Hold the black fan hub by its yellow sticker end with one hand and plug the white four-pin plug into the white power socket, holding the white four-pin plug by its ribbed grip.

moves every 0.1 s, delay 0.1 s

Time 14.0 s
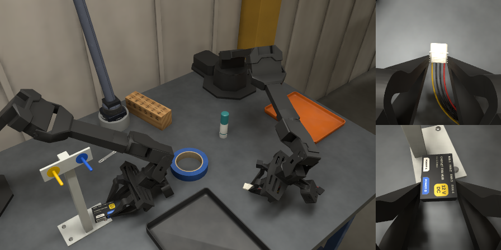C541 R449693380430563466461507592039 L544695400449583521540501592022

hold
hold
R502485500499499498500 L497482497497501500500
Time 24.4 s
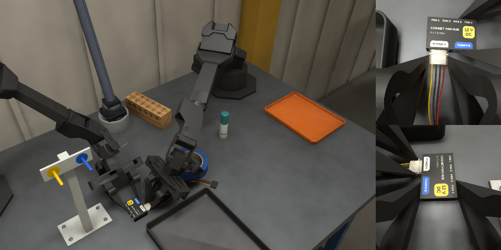C541 R464695385545566440419503442039 L473694384452582467440497580023

hold
R507506533503488500500 L425478526
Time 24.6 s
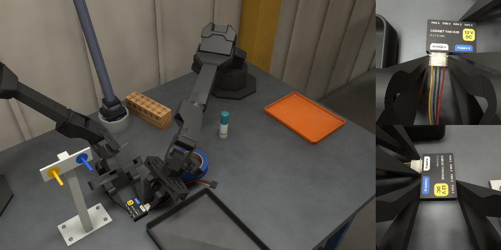C541 R464695385545566440419503442039 L473694384452581467441497580022

R505506524502491501500 L435479522496511505500
R502506514501495501500 L447481517497509504500
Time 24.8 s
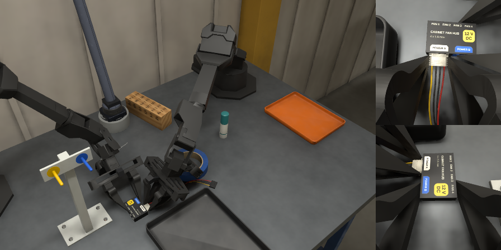C541 R464695385546566440419503441039 L473694383452581467441497581022

R499506504500499501500 L459482512497507504500
R496506496499501502500 L471483507498505503500
R495506494499502502500 L483485503499502503500
R496505494 L495486499499500503500
R498502497499501501500 L507488496500498502500
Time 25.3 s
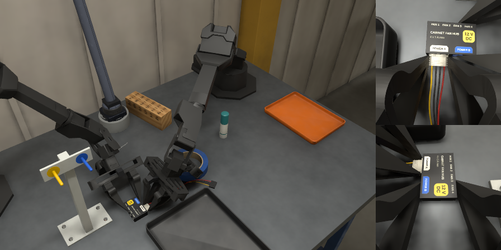C541 R464695385546566440419503442039 L473693383452581468441497581022

R501499499499500500500 L517489492500496501500
R501498499 L519489492
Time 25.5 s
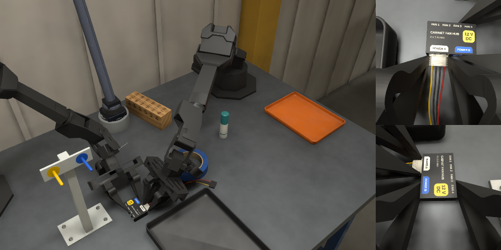C541 R464695385546566440419503442039 L473693383451581468441496580022

L517489492
R501498499499500500500 L510488494498498501500
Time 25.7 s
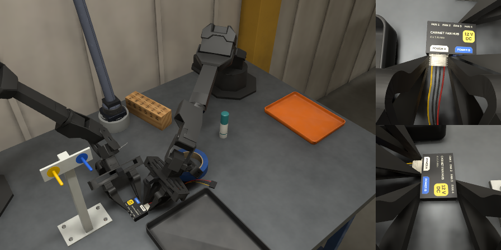C541 R464694385546566440419503441039 L473693384451581468440495580022

L503488496498499501500
L501488497
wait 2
R502502510501496501500 L489485500497501501500
R504506520503492501500 L477483504496503501500
R506507528504490501500 L464481507496505502500
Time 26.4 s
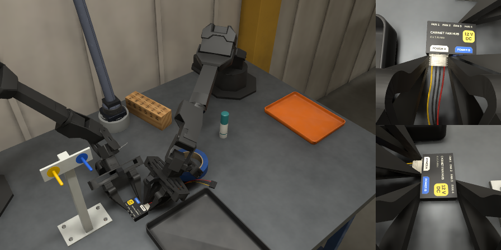C541 R464694385546566440419503441039 L473693384451581468440495580022

R507507533504488501500 L451479511495507503500
R507507534 L437477516494509504500
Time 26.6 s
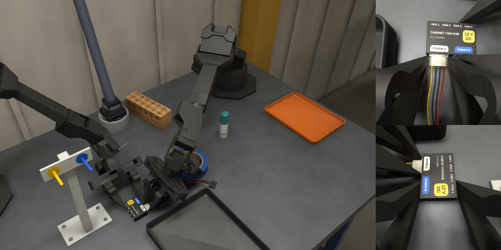C541 R464695385546566441419503441039 L473694384452582468440496580022

L426476520494511505500
R507507534 L424476521
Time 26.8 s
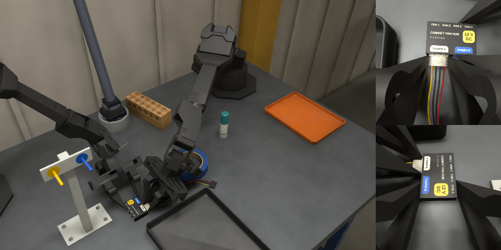C541 R464695386546566441419503441039 L473693384452582468441497580022

R503492501500500498500 L498483496497500501500
hold
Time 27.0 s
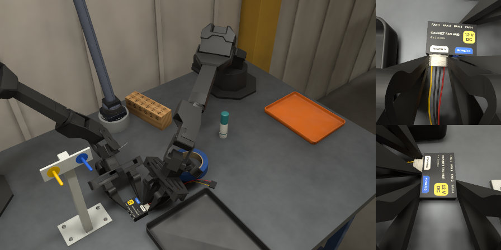C541 R464695386546566441419503441039 L473694383452582468441498581022

hold
L498483497
hold
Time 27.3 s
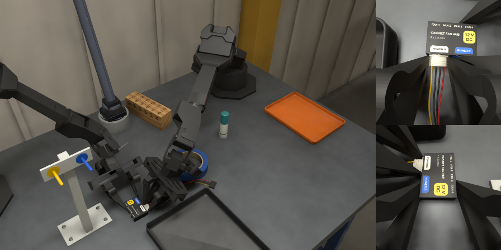C541 R464695385546566441419503441039 L473694383453582468441498581022

L498482497497499502510
L497477496496499503507
L496470495495499504500
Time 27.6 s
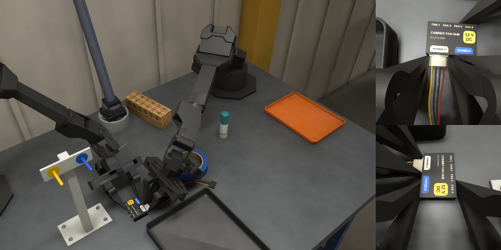C541 R464695385546566441419503441039 L473694383453582468441498581025

L496467494
L498465493495500504500
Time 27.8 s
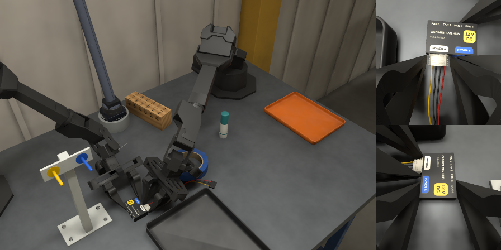C541 R464695385546566441419503441039 L473694383452582468441497581029

L499464495494500503500
L500464496493499503500
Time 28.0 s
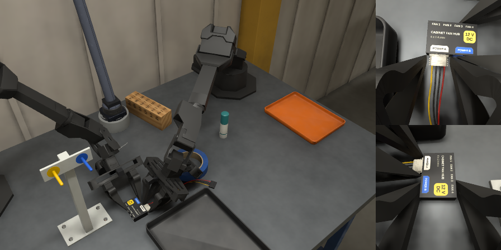C541 R464695385546566441419503441039 L473694383452582468441497580029

L501464496
hold
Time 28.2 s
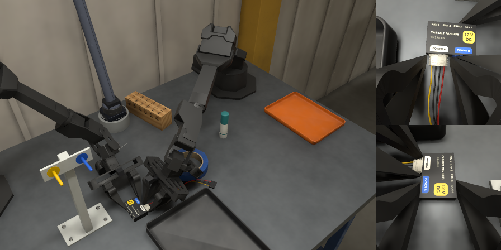C541 R464695385546566441419503441039 L473693383451581468441496581029

hold
hold
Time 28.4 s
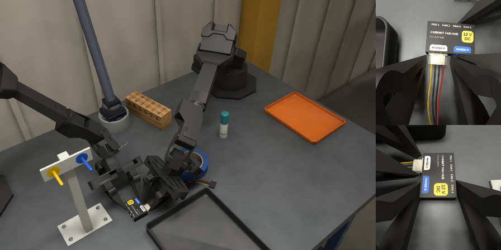C541 R464695385546566441419503441039 L473693384451581467440497580029

L499469495495499503500
L500471495495499504500
hold
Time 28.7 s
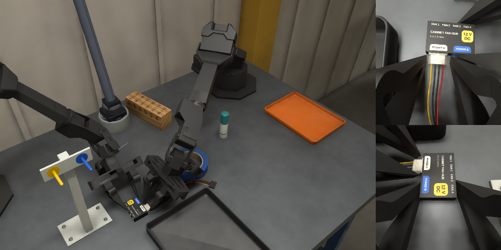C541 R464695385546566441419503441039 L473693384451581467440497580029

hold
hold
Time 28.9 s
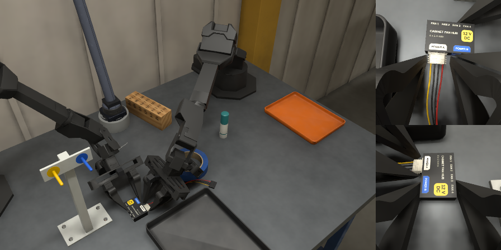C541 R464695385546566441419503441039 L473693384450580467440496580029

hold
L499469495494499502471
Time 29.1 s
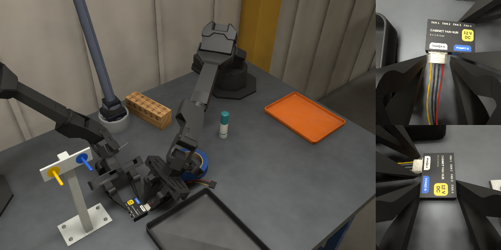C541 R464695385546566441419503441039 L473693384450580467440495580029

hold
hold
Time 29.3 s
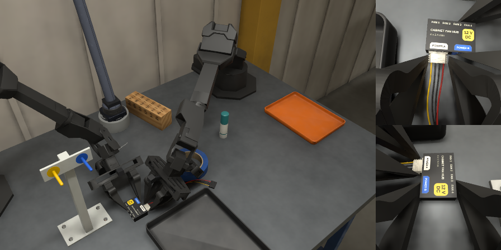C541 R464695385546566441419503441039 L473693384450580467440496580023

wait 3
R504498511502496499500 L483468501494502502500
R504503521504493500500 L468467506494505502500
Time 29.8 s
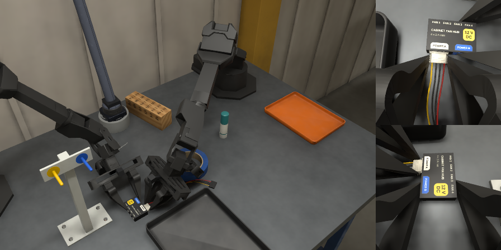C541 R464695386546566441419503441039 L473693384450580467440496580022

R505504528505491500500 L453466512493507503500
R506504532505489500500 L437464518493510503500
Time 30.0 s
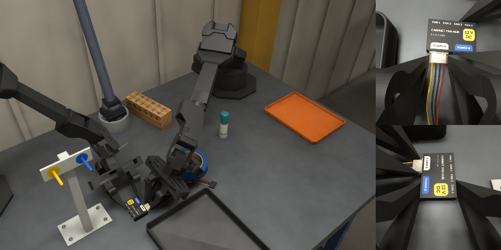C541 R464695386546566441419504441039 L473693384451581467440496580022

R507504533 L422462524493512505500
L412460529493514506500
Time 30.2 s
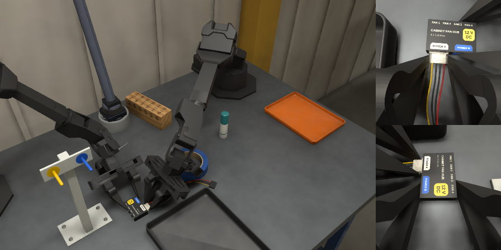C541 R464695386546567441419504441039 L473693384452581466440497580022

L411460530493514506500
hold
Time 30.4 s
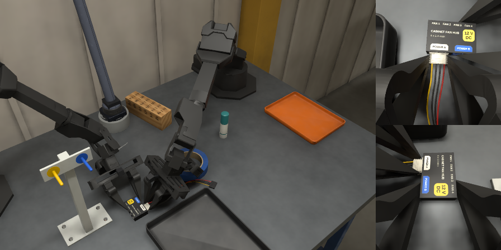C541 R464695386546567442419504441039 L473693384452581467440498580022

L411461530493514507500
hold
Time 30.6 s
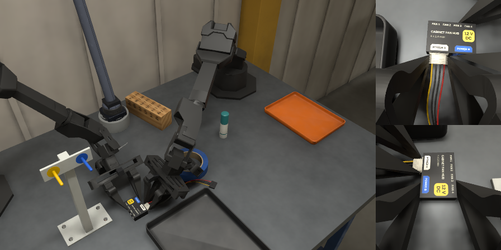C541 R464695386546567442419504441039 L473693384452581467440498580022

R503492501500500498500 L499483496497500501500
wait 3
L498483496
R502494500 L500481495
R499500497501501500500 L505476492496499502500
R496504495502502501500 L508472490495498502500
R496505494 L509471490
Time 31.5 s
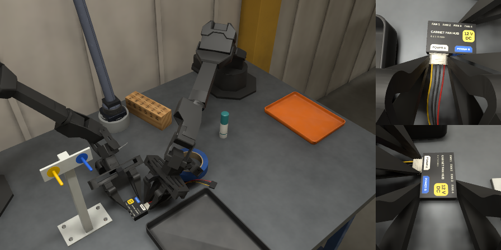C541 R464695386546567442419504441039 L473693384453581467440498580022

R496504495 L507471491
R498501499501501500500 L501469493494499503500
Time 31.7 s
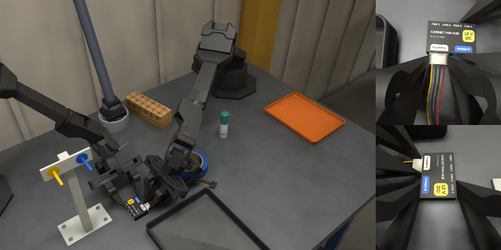C541 R464695386546567442419505441039 L473693384453581467440498580022

R499498502501500499500 L496468494494500503500
R500498502 L495468495
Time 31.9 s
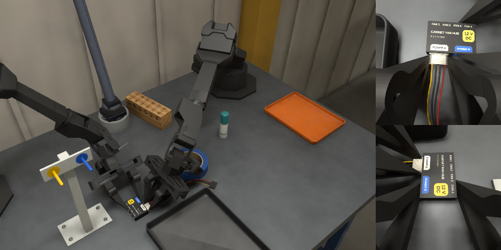C541 R464695386546567442419505441039 L473693384452581467440498580022

hold
hold
R502493502501500498510 L495468494494500503510
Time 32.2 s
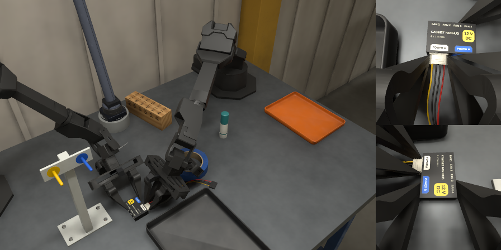C541 R464695386546567442419505441039 L473693384452581467440498580022

R503490502502500497509 L495468494494500503508
R504489502 L496468494
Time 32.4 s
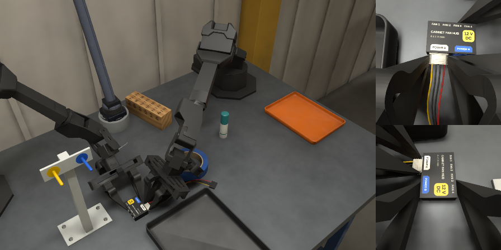C541 R464695386546567442419505441046 L473693384452581466440497580026

R504487502 L497467494
R505479503502500496500 L499461496
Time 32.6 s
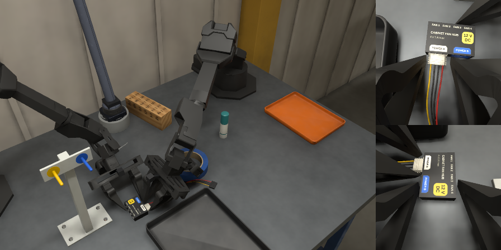C541 R464695386546567442420505441048 L473693384452581466440497580030

R505470504502500494500 L502453498
R506456505 L505440502
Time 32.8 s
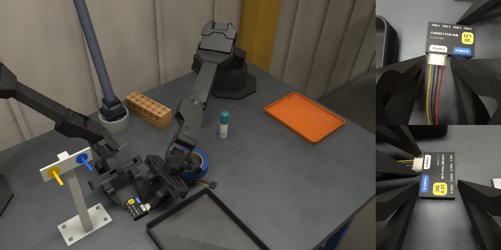C541 R464695386546568442419504441048 L473692384451581466440498580030

R505443505 L509429505
R503436505 L512423507
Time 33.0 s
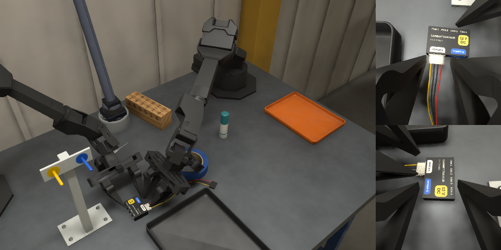C541 R464691386547567443420505441048 L474688385451580466440498580030

R502434505 L513422507
R502441505 L511428505494500502500
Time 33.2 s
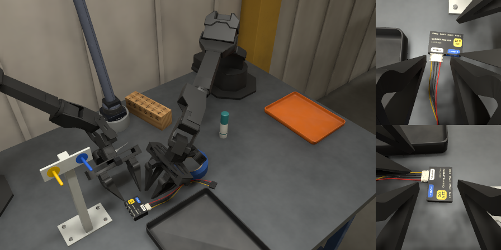C541 R464684387547567442420505440048 L475680386451580466440498580030

R502452504 L508437503
L505449501494500502500
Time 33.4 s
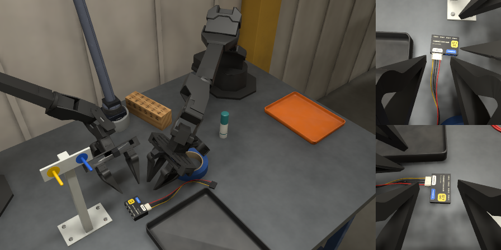C541 R463677387547567442420505441048 L477673387451580466440498580030

R503473503
hold
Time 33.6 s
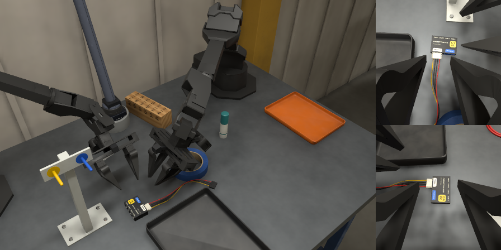C541 R463675387547567443420506441048 L478671388451580466440498580030

hold
R505481502
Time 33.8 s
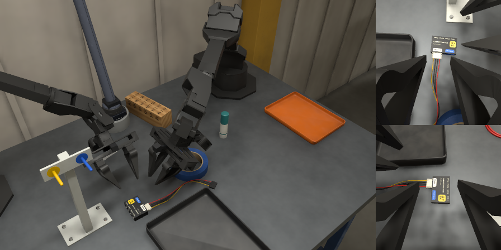C541 R463674387547567442420506441048 L478670388451580466441498580030

hold
hold
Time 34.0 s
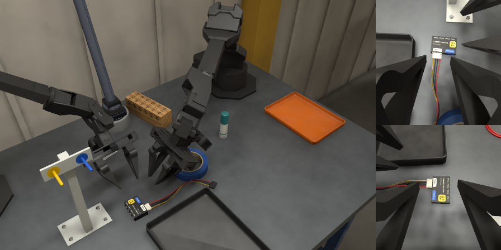C541 R463674388547567442419506441048 L478670388451580466441498580030

hold
hold
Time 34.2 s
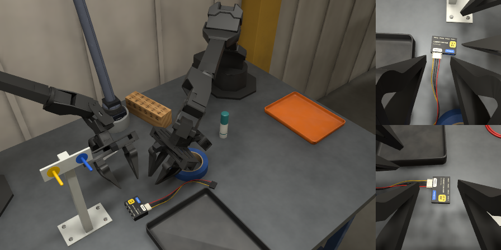C541 R463674388547567443420506441048 L478670388451580466441498580030

hold
hold
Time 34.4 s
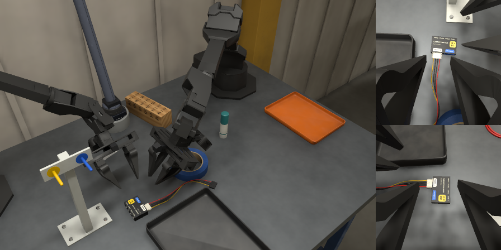C541 R463674388547567443420506441048 L478670388451580466441498580030

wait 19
L500468497494500502500
done
